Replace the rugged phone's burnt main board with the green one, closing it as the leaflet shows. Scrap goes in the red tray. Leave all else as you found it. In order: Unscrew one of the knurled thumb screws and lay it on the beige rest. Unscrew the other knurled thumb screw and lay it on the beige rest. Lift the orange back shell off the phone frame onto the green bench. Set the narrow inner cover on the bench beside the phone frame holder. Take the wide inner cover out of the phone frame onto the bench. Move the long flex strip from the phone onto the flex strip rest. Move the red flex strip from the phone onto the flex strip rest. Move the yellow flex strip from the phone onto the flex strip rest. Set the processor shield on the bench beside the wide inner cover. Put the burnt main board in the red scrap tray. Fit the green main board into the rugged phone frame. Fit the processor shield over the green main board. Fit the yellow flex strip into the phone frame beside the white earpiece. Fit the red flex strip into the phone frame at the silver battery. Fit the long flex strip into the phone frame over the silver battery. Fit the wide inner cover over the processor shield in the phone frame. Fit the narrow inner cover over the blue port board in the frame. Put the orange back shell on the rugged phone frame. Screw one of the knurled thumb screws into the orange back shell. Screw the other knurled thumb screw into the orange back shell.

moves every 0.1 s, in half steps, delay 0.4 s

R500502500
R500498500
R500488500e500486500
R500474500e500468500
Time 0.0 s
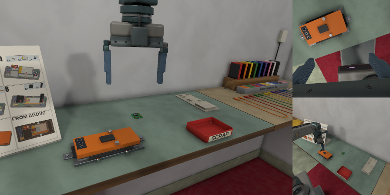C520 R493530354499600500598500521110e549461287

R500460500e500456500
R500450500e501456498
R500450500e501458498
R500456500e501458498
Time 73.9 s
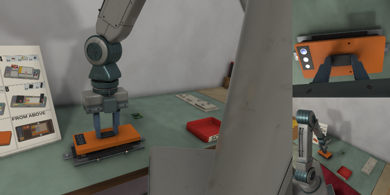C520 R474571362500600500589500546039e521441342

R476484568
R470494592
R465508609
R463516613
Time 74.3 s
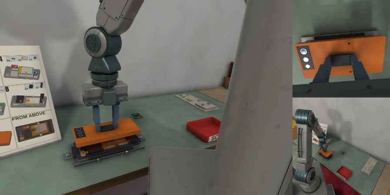C520 R473566366500600500589500545039e523440342

R467526605
R470536592
R478542565
R488544536
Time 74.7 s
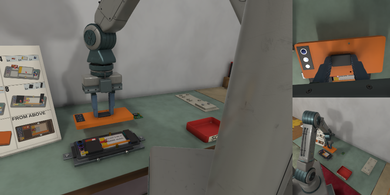C520 R466566387500600500589500545039e519448353

R495536515
R500528504
R500518500
R501512498
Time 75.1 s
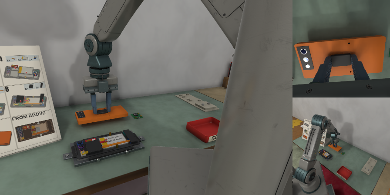C520 R461574402500600500589500545039e513457363

R500508500
R500506500
hold
hold
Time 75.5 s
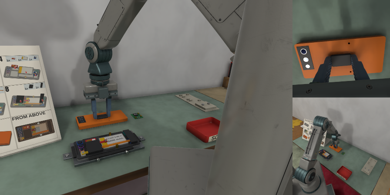C520 R461578402500600500589500545039e512460365

R501504498500500500513
R501502498
R500502500
hold
hold
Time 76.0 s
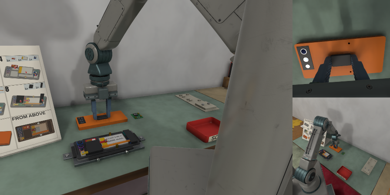C520 R461578402500600500589500545047e512460365

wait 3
R500498500
R500494500
R500490500
R503484499500496500500
R511476490500480500500
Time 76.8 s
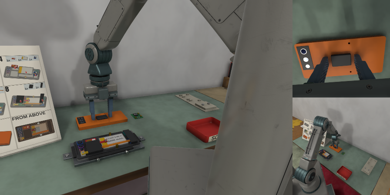C520 R461578402500600500589500545052e512460365

R521470477500460500530
R537474460498436499500
R548480445498418499500
R559486436498410499500
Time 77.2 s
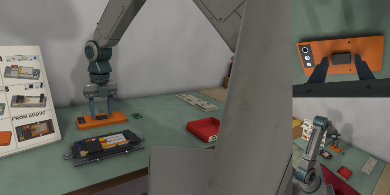C520 R461575402500600500588500548052e514457364

R561492431500408500500
R561498431498408499500
R561504431498410499500
R560510434498414499500
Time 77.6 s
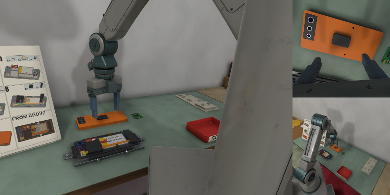C520 R469570393500600500554500584082e524449360

R554514441498422499500
R538520458498442499500
R523524473498464499500
R510516487
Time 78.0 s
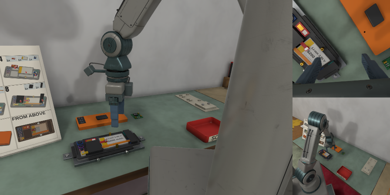C520 R483569378500600501491499600082e534443356

R504508495500496500500
hold
hold
hold
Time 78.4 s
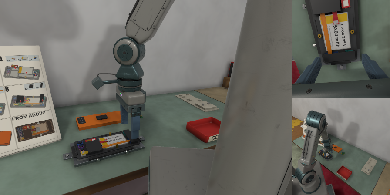C520 R490573370500600500455500589082e536442356

hold
R497512501
R497520503
R497520501
R498512499
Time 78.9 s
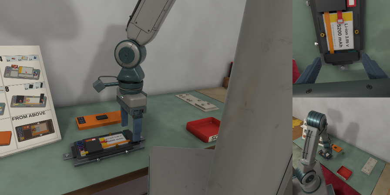C520 R490573370500600500454500589082e536442356

R500508500
hold
hold
R500502500500498500480
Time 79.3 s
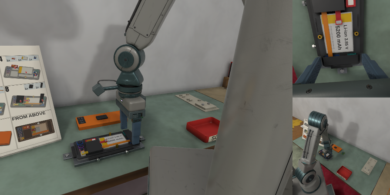C520 R490576370500600500454500589082e533444357

hold
hold
R499502502
hold
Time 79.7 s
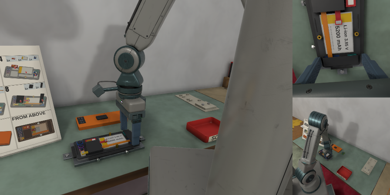C520 R490577370500600500454500589071e533444358

hold
R499500502500500500490
R499496502
R499490502
R499484502
R500480500
R500484500
R500484500
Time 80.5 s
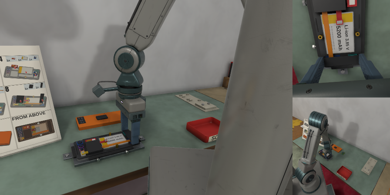C520 R490577370500600500454500589070e534444358

R504484502
R516484518
R533488539
R553506563
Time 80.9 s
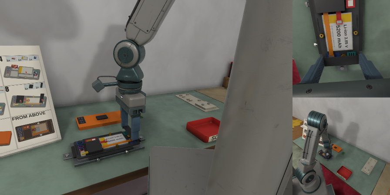C520 R490572370500600500454500589070e536442355

R562526573
R552542560
R533546539
R514540517
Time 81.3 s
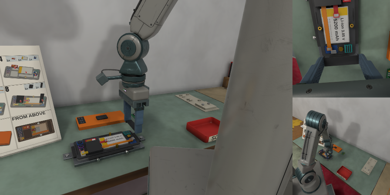C520 R494569376500600500454500589070e542441356

R504530506
R502520501
R500512500
R500508500
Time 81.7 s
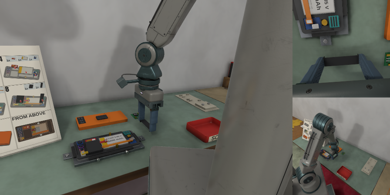C520 R503577387500600500454500589070e544445365

hold
hold
R500504500500500500512
hold
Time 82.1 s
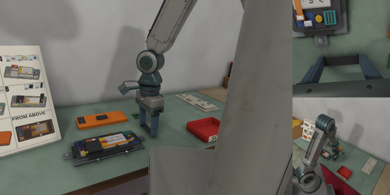C520 R504580387500600500454500589070e542447366

hold
hold
hold
hold
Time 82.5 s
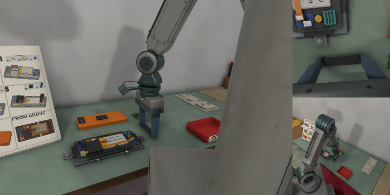C520 R504581387500600500454500589082e542447366

R501500498
R501496498
R500490500
R498484499
R490474493
R479466482499502502480
R457464464
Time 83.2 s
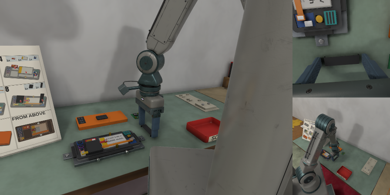C520 R504579387500600500454500589082e542446366

R436468446500500500500
R420476434
R414486427
R410496426
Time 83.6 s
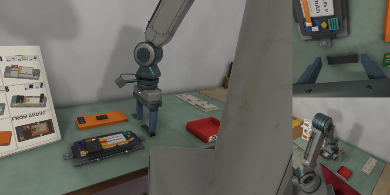C520 R499573383500600500455500589062e543443360

R410502426
R421510432
R437516446
R457522464
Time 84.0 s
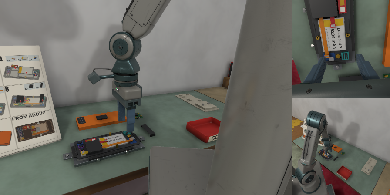C520 R482569368500600500454500589062e534442354

R473524477
R490516489
R497506497
hold
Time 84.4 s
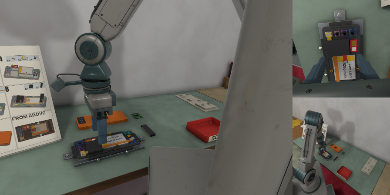C520 R468571357500600500454500589062e523445353

hold
R500512500
R501520498
R501520498
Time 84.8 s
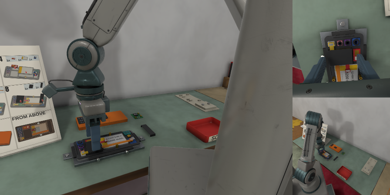C520 R467573355500600500454500589062e521446353

R500514500
R500508500
hold
hold
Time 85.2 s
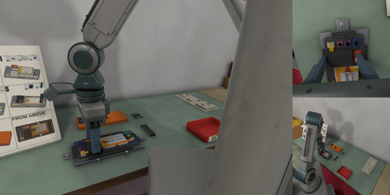C520 R466576355500600500455500589062e519448354

R500502500502500501480
hold
hold
R499502502500500500500
hold
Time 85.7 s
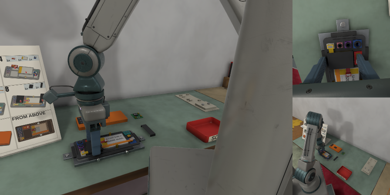C520 R466576355500600500454500589062e518448354

hold
R499500502
R499496502
R499490502
R499484502
R500482500
R500486500
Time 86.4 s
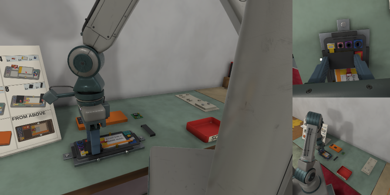C520 R467577355500600500454500589050e518448354

R500484500
R498482499
R485482489
R464484478
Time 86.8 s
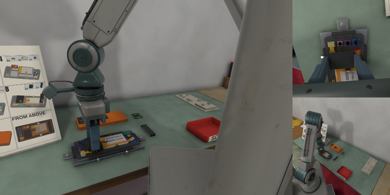C520 R466573355500600500454500589050e521446353

R436492463
R414504451
R408520446
R417532450
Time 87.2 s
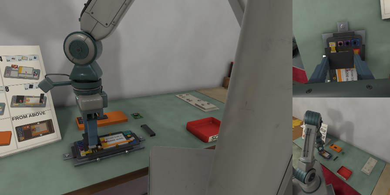C520 R463569353500600500454500589050e521445351

R441540465
R465544480
R484538491502500501500
R495528498
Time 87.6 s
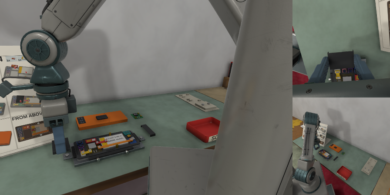C520 R445571342500600500454500589050e507453349

R500518500
R501512503
R502508501
hold
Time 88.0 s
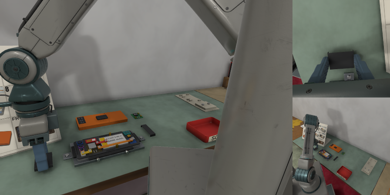C520 R440579339500600500454500589050e500458348

hold
R500504500500500500512
hold
hold
hold
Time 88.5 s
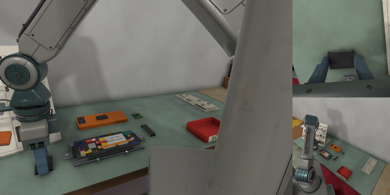C520 R440580339500600500454500589050e500459349

hold
hold
R500498500
R500496500
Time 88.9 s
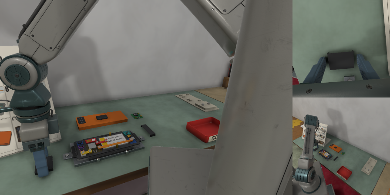C520 R440580340500600500454500589062e499459349

R500490500
R504484502500502500500
R513472506500516500500
R526466509500536500540
R550466520500562500540
R570470531500582500540
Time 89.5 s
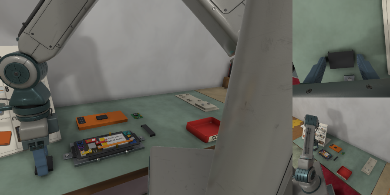C520 R440579339500600500455500589062e501458348

R584478537500592500515
R590486540502594501500
R592494539502594501500
R590500538500592500500
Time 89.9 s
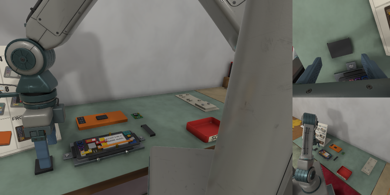C520 R448572343500600500486500599104e509449345

R586508538500588500500
R577514534500580500500
R558520523500558500500
R535522515500534500500
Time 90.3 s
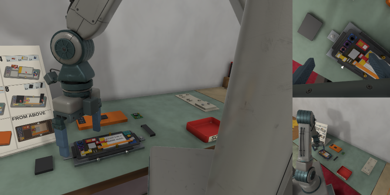C520 R467569351500600500552500585110e520441340

R516516507501516498500
hold
hold
hold
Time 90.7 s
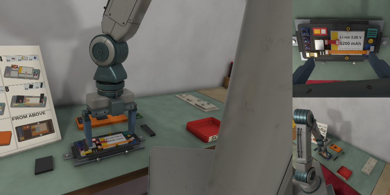C520 R481572357499600500587501549110e523440340

R499514502
R499524502
R500522500
R500514500
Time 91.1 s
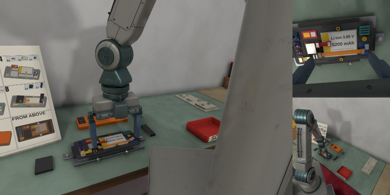C520 R482573358500600500589500545110e523440340

hold
R500504500
hold
R500502500500500500486
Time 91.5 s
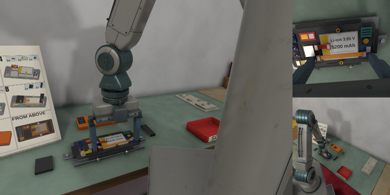C520 R482576358500600500589500545110e520442342

R500502500
hold
hold
hold
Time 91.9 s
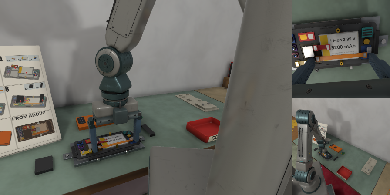C520 R482577358500600500589500545110e520442342

R498502499500500500494
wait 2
R498500499
R498498499
R498494499
R498490499
R500486500
R503486503499502502500
